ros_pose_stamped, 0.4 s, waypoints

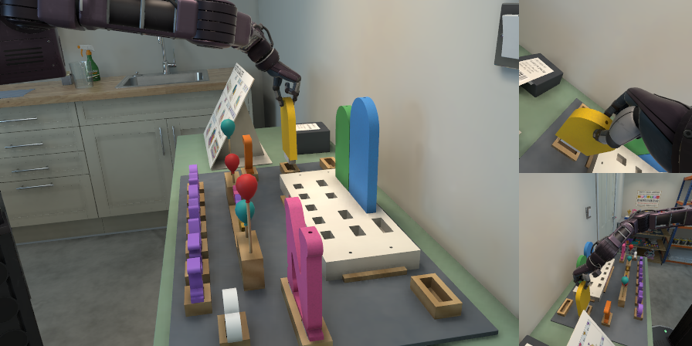R 643 -124 216, 4 8 -100, 90 -44 0, 8, tips 13 24 104, 13 51 105, 5 38 53, -8 35 48, -18 34 44. Base. Camera -62 -1059 463, 51 79 -36, 83 -56 -6
pose: {position: {x: 0.6428, y: -0.1245, z: 0.2163}, orientation: {x: -0.847, y: -0.530, z: -0.039, w: 0.023}}
gripper: {position: 0.0081}
thumb: {thumb_x: 0.0129, thumb_y: 0.0236, thumb_z: 0.1043}
index: {index_x: 0.0133, index_y: 0.0510, index_z: 0.1051}
middle: {middle_x: 0.0054, middle_y: 0.0376, middle_z: 0.0528}
ring: {ring_x: -0.0082, ring_y: 0.0347, ring_z: 0.0478}
little: {little_x: -0.0180, little_y: 0.0337, little_z: 0.0436}
base: {forward: 0.0000, left: 0.0000, turn_left: 0.000}

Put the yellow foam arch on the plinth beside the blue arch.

pose: {position: {x: 0.6209, y: -0.1693, z: 0.2867}, orientation: {x: -0.847, y: -0.530, z: -0.038, w: 0.023}}
gripper: {position: 0.0000}
thumb: {thumb_x: 0.0138, thumb_y: 0.0353, thumb_z: 0.1013}
index: {index_x: 0.0149, index_y: 0.0404, index_z: 0.1014}
middle: {middle_x: 0.0054, middle_y: 0.0377, middle_z: 0.0525}
ring: {ring_x: -0.0083, ring_y: 0.0344, ring_z: 0.0482}
little: {little_x: -0.0177, little_y: 0.0338, little_z: 0.0435}
